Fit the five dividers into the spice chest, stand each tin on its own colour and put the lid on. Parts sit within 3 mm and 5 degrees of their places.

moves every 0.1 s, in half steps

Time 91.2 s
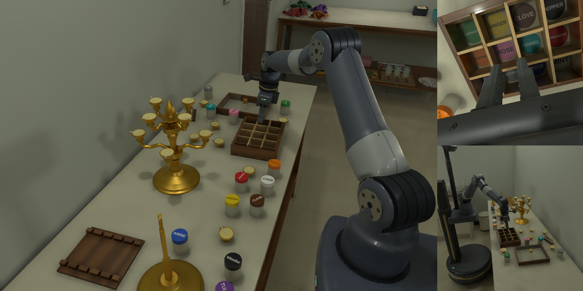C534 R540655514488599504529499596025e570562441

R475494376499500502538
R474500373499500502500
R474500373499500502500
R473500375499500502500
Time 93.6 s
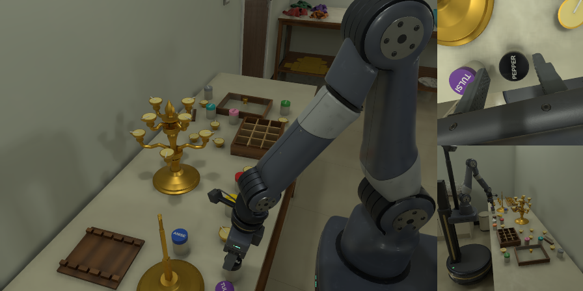C534 R509664371479597507530499595059e561531369

hold
hold
hold
R499500502
R500502504
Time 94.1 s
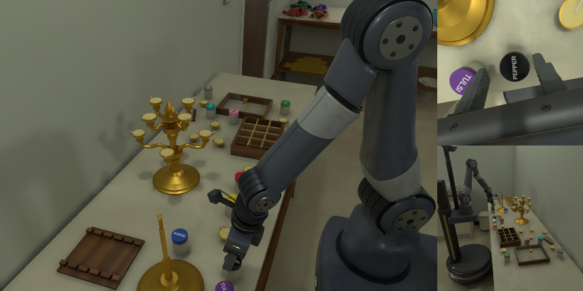C534 R509664371479597507530500595059e560532369

hold
R501500503
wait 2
R503514503
R507530505
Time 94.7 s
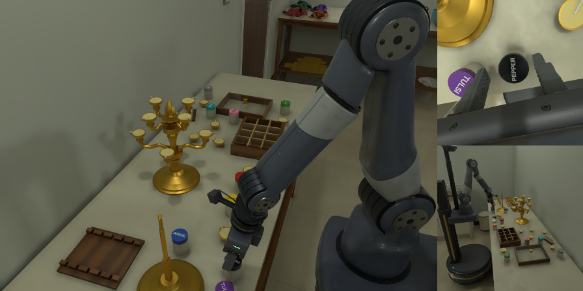C534 R509665371479597507530500595059e559532369

R505536504
R501532503500500500476
R502518501
hold
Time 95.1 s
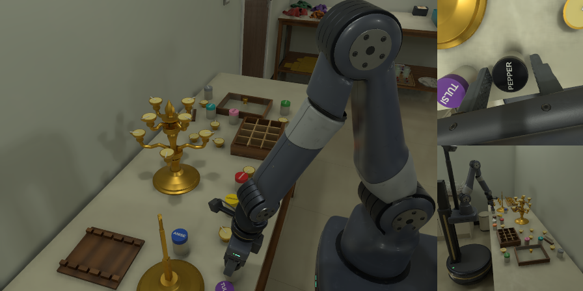C534 R509672372479597507530500595048e551535369

hold
hold
hold
R500494500500500500492
R499474502
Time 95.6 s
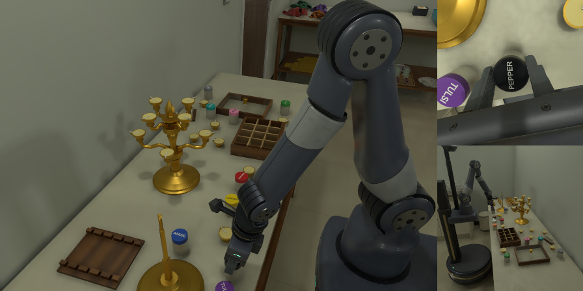C534 R510671372479597507530500595041e552535369

R501450507
R507424526500504500500
R510408551500508500500
R514422583498512499500
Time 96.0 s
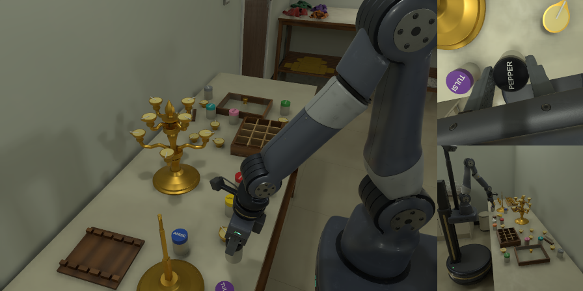C534 R510657377479597508533500594041e569529372

R517446608500514500500
R516472621500518500500
R518486628500522500500
R518496628503522499500
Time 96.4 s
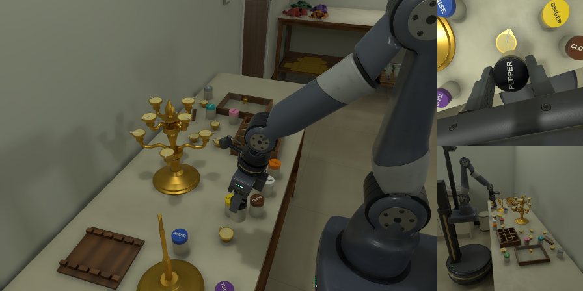C534 R514649402479597509545501589041e577527377

R520500627503522499500
R519502629503524499500
R518502628503524499500
R518502628502522501500
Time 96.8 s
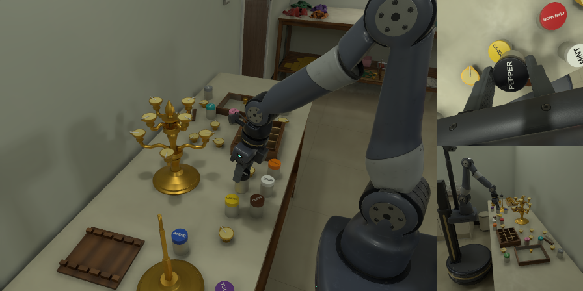C534 R518648429482597513559500580041e573529386

R519500629500522500500
R520500627501524498500
R519502629503524499500
R518502628503524499500
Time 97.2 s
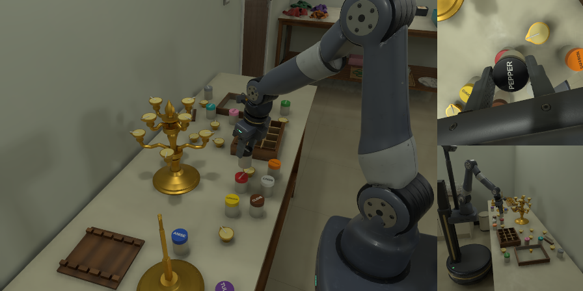C534 R522648457484597516572501569041e569533399

R518502628503524499500
R518502626500522500500
R519502624500522500500
R520500627503524499500
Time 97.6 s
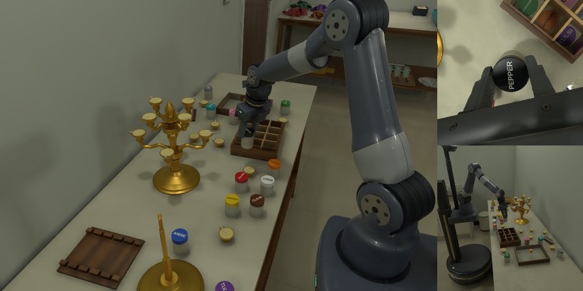C534 R525648481487598517582501558041e567541415

R520500627503524499500
R519500624502522501500
R519500624502522501500
R518500621500520500500
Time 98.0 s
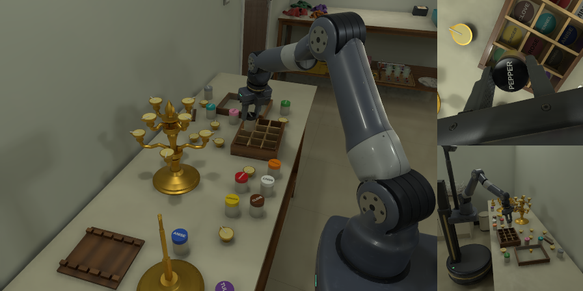C534 R530649513491598520591500541041e566554431

R517500619500516500500
R515500612502514501500
R513500596504510500500
R510500571503506499500
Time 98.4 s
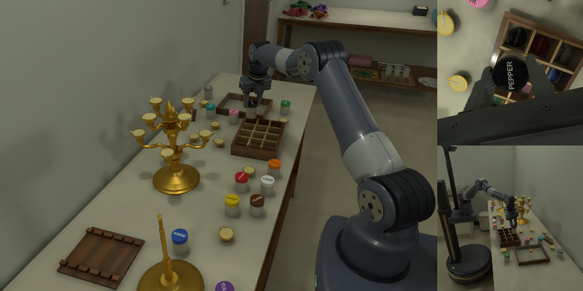C534 R534649537493598521595500531041e565573447

R507502546
R503500520
R500498504502500501500
R500494500
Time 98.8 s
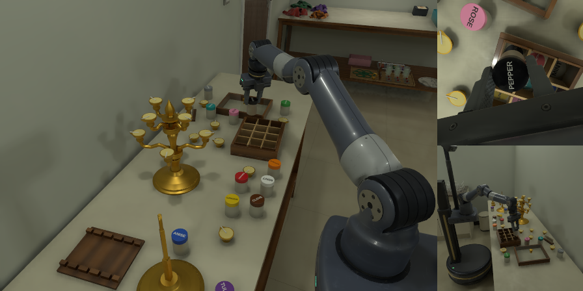C534 R535650543494598521595500530041e565582451

hold
hold
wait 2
R500496496
R500496494
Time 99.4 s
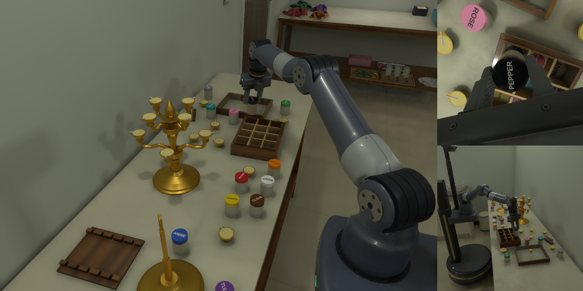C534 R535650543493597521595500530041e565582451

hold
R501498496
hold
hold
R503518499
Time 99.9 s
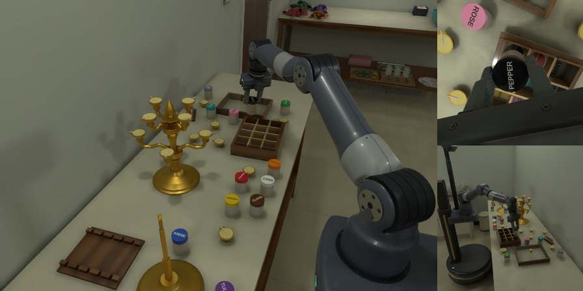C534 R535650543493597521595500530041e565581451

R502540501
R501550503502500501500
R500552500
R501556498
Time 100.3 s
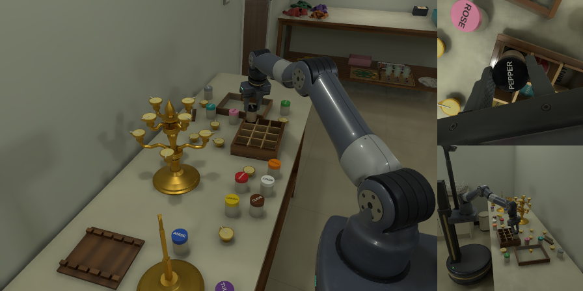C534 R535658543493597522595500530041e565584452

R501552498
R501538498
R501524498
R501508498
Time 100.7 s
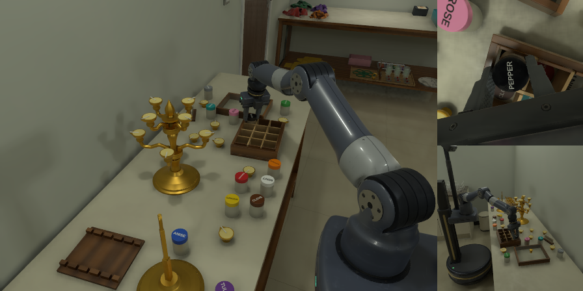C534 R535669543493597522595500530041e564588453

hold
hold
R501502498498500499510
hold
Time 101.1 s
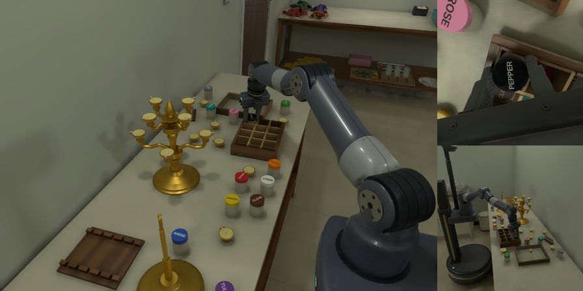C534 R535669543493597522595500530046e564588453

hold
hold
R499486497
R499462497
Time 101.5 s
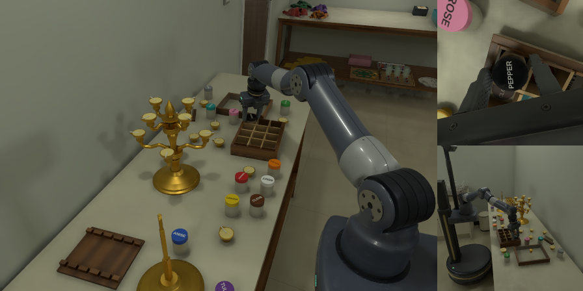C534 R535669543493597521595500530051e564588454

R499452476
R496464434
R493478400
R491488382498500499500
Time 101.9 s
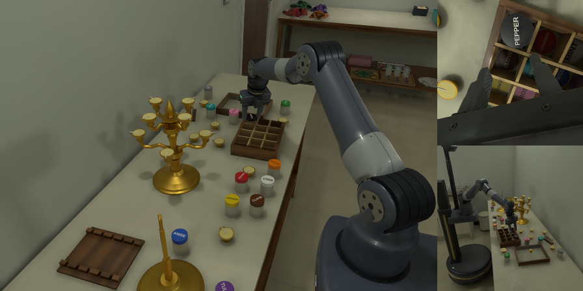C534 R533661528493597522595500530051e564571445

R492498374496500499507
R490500369494500498500
R489500371494500498500
R489500373494500500500
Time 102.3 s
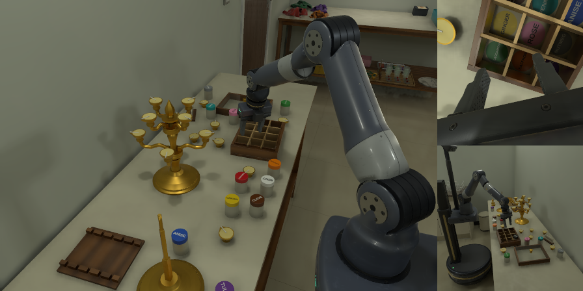C534 R531661504494598520595500530058e564554431

R489500373492500499500
R488500374493500497500
R486502374494500498500
R484502373494500498500
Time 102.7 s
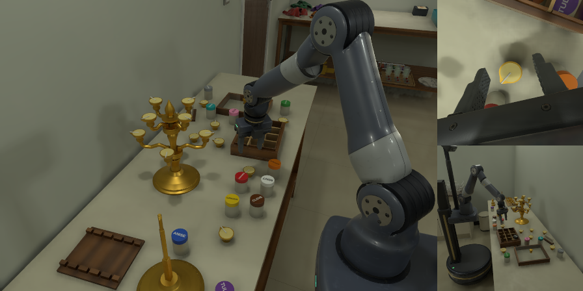C534 R527661473495599515595500530058e563543417

R485500371494500498500
R484500375494500500500
R482500374494500500500
R481500371493500497500
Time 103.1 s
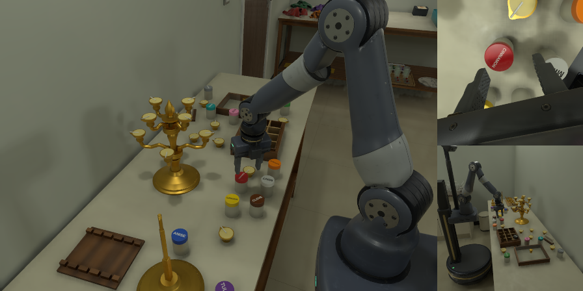C534 R524661448496599512595500530058e562537403

R480500373
R479500375494500500500
R478498373494500500500
R477498374494500500500
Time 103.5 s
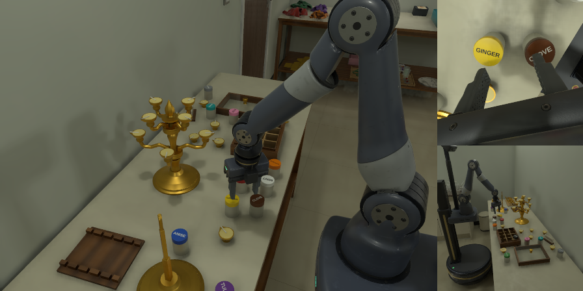C534 R519661417498600508595500530058e562533390

R476500376492500499500
R474500373
R472500372494500498500
R473500375494500498500
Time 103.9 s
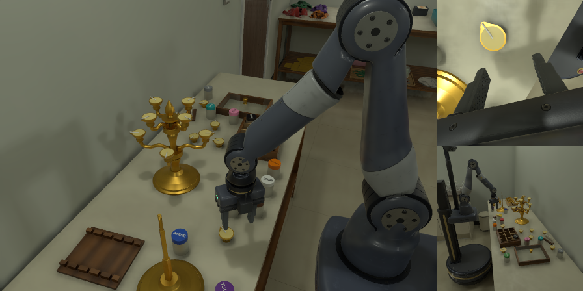C534 R514661393499600505595500530058e560532379

R472500377492500499500
R470500376
R471502380494500500500
R473504390
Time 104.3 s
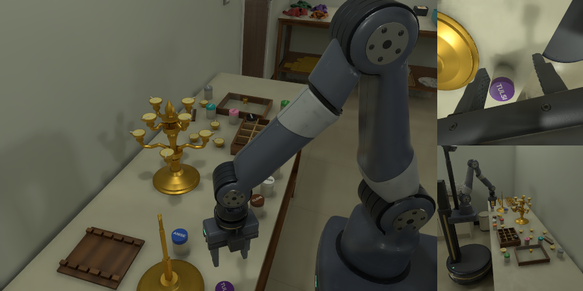C534 R507662364500600501595500530058e556533369

R476508409
R483514439
R490514466
R493506484
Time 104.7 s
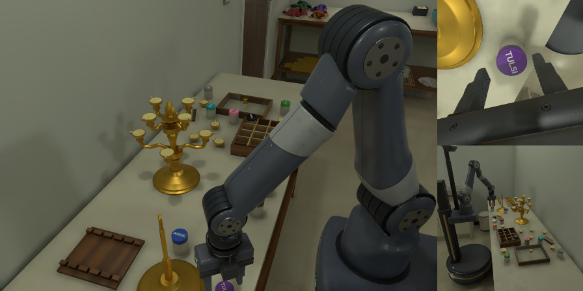C534 R504664352500600501595500530058e552536362

hold
hold
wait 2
R501500503
R502500505
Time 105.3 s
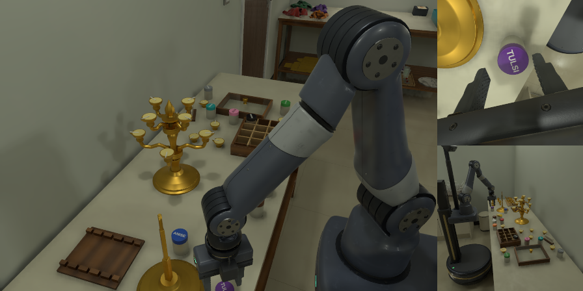C534 R504664352500600500595500530058e551536362

R502500505
hold
hold
R503518503
R507534505
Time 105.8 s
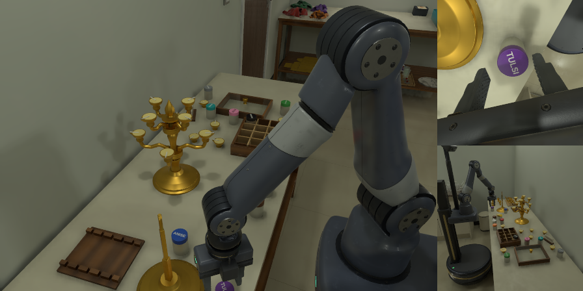C534 R504666352500600500595500530058e550537362

R505538504
R502530501500500500476
R502516501
R502504501
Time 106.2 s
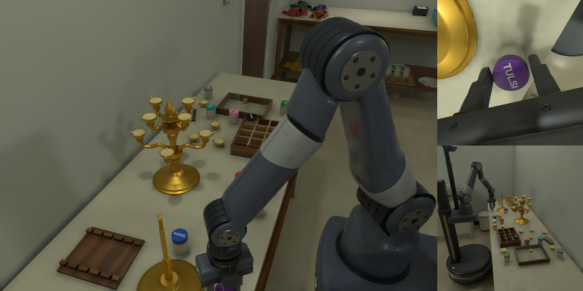C534 R505672353500600500595500530049e545540361

hold
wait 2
R501496503500500500491
R501476503
R502450505
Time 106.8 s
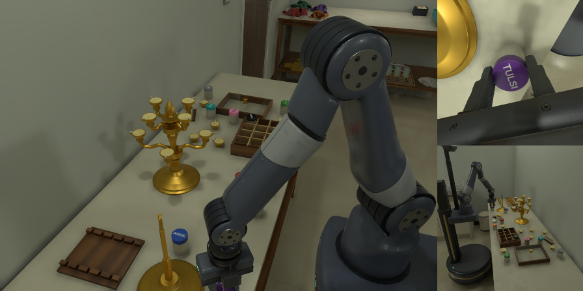C534 R505672353500600500595500530042e546539362

R508424523
R514410545
R522422574
R530444598
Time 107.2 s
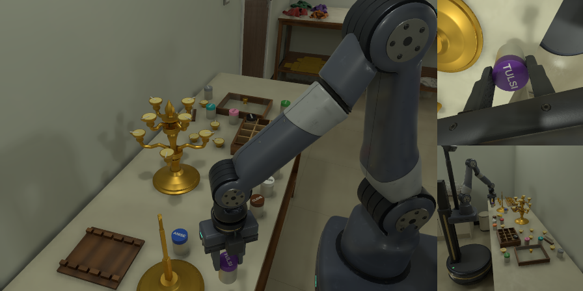C534 R508654362499600500595501530041e563531368

R533468610
R535484617
R536496620501500498500
R535500617
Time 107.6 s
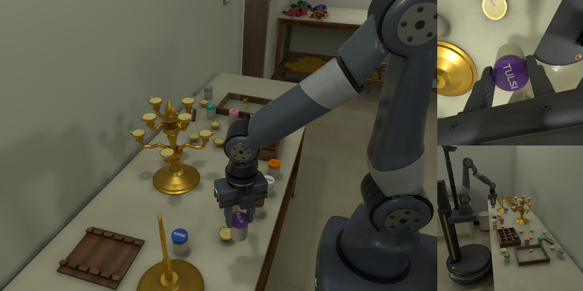C534 R515649387500600500595500530041e571528375

R536500620
R536500620
R535502622500500500500
R533502621
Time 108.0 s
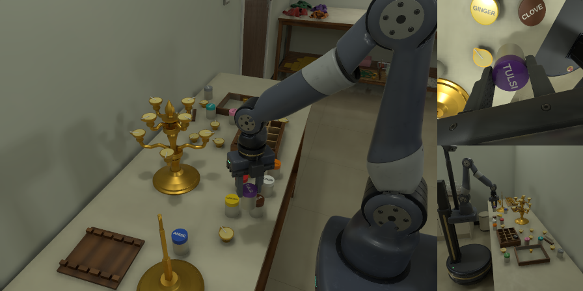C534 R522649409500600499595500530041e572529383

R534502619
R534500619
R536502620
R535502622
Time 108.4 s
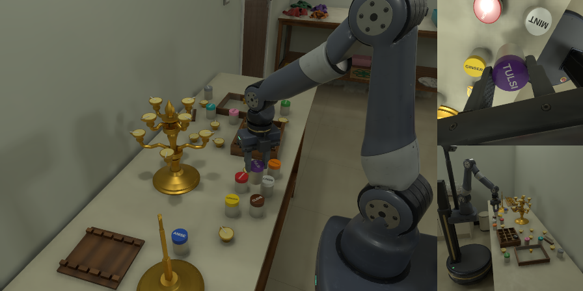C534 R530649438500600499595501530041e571531394

R536502620
R535502617
R534502619
R534502619
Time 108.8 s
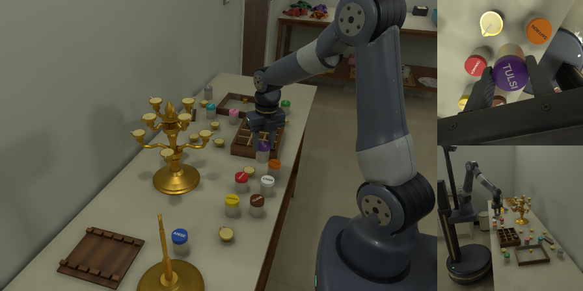C534 R537649463500600499595500530041e570536408

R534502619
R532500612
R530502603
R525502588
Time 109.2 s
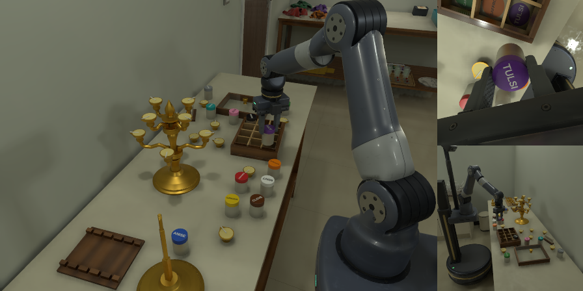C534 R545649488500600499595500530041e571545423

R520504564
R513504542
R507502520
R502500505
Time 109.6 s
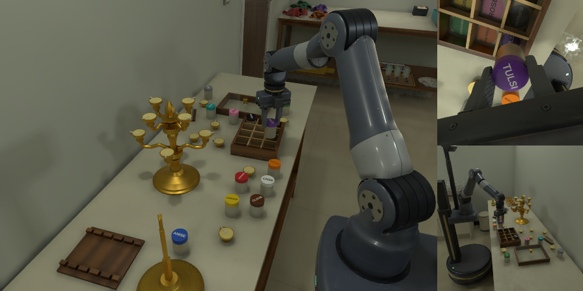C534 R548650499500600500595500530041e572550430

hold
hold
hold
hold
R500498496
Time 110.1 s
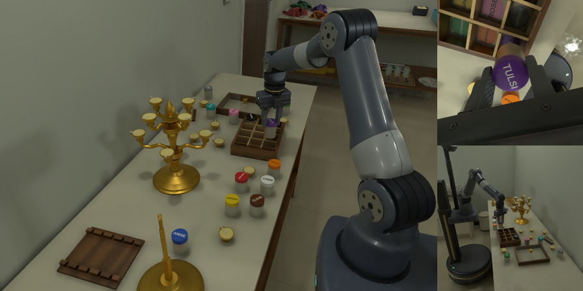C534 R548650499500600500595500530041e572550429

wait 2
R501498498
hold
R501502498
R501518496
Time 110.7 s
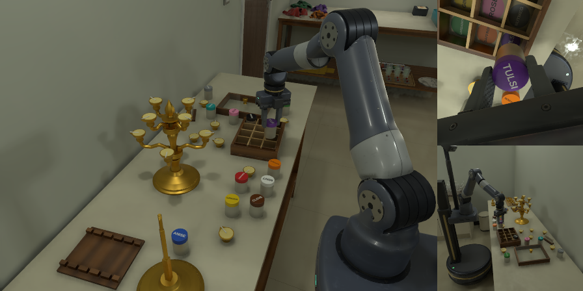C534 R548651498500600500595500530041e572550429

R503536497502500501500
R503548499
R500554500
R500556500
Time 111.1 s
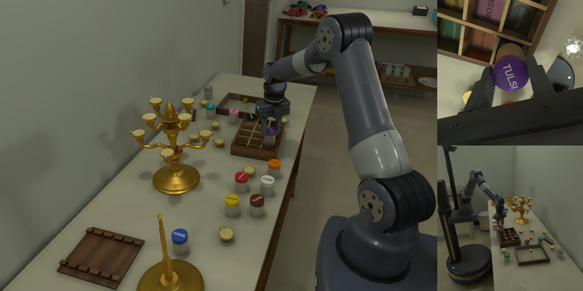C534 R548661498500600501595500530041e571553433

R501552498
R501540498
R500524500
R501510498
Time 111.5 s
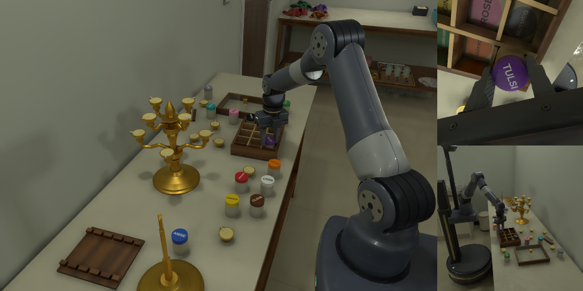C534 R548670498500600501595500530042e569557436

R501502498
hold
hold
R501502498500500500510
hold
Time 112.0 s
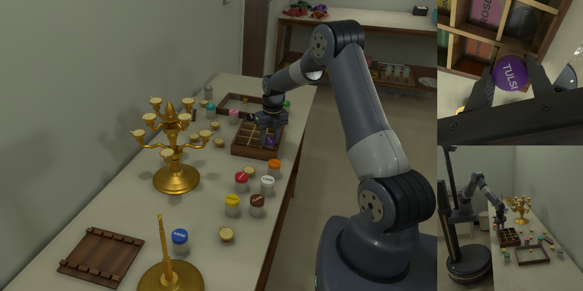C534 R548670498500600501595500530041e569557436

hold
hold
R500486500
R501462498
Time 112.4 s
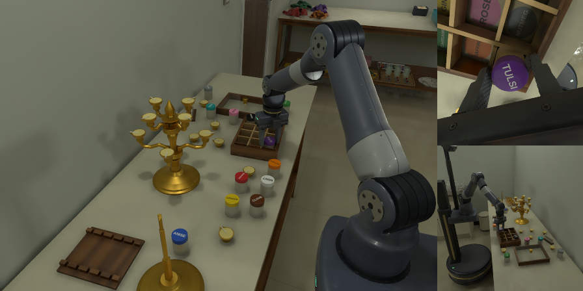C534 R548670498500600501595500530051e569557436

R494440487
R484428465
R469440438500496500500
R453470408500494500500
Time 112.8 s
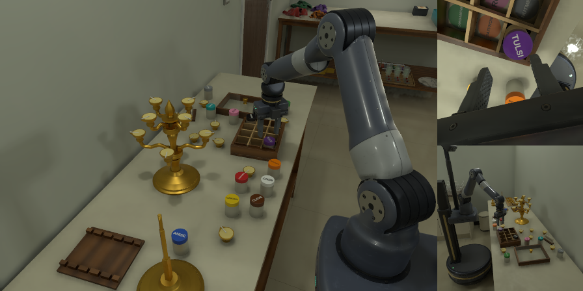C534 R544656491500600501595500531051e570548427

R443494391500492500507
R438500387500490500500
R439498389498490499500
R437498388498490499500
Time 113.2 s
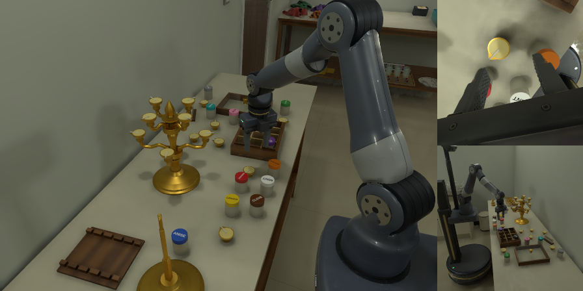C534 R531655467500600501593499537058e565541413

R436500390500488500500
R433500389499488502500
R431500393497490501500
R429500394497490501500
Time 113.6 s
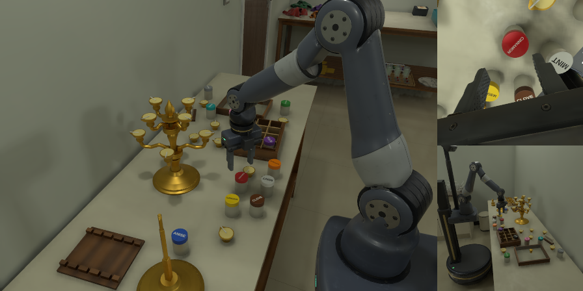C534 R516655443500600501589499545058e560537401

R426500395499488502500
R426498395500488500500
R423498396498488499500
R420500399497488501500
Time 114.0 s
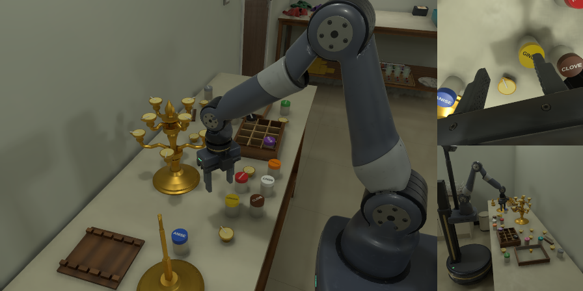C534 R502655423501600501586499552058e553537392

R418502403497490501500
R418502403499490502500
R423510408499490502500
R433524421
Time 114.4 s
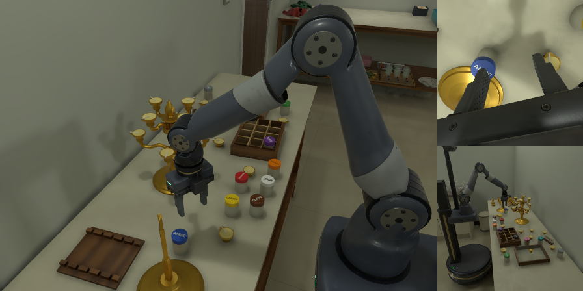C534 R484656402500600501581499559058e543541384

R450536443497496501500
R471540469
R489530489
hold
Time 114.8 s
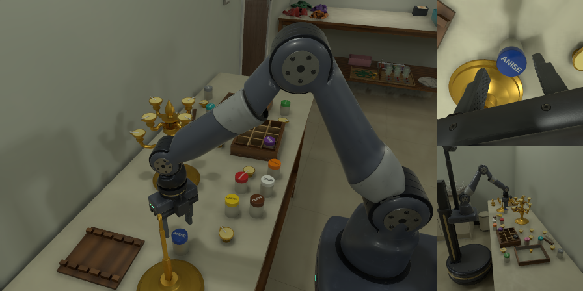C534 R475664391500600500579500561058e535546381

hold
R502498501500500500500
hold
R504510500
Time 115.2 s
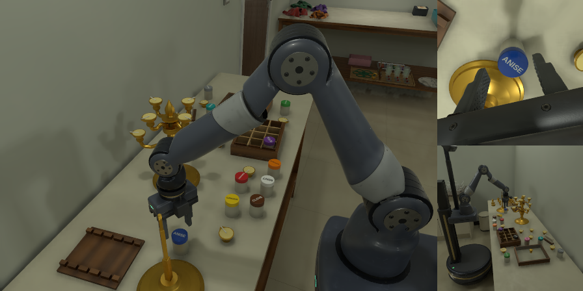C534 R475664391500600500579500561058e535547381

R507528499
R507538499
R504534500
R502524501500500500476
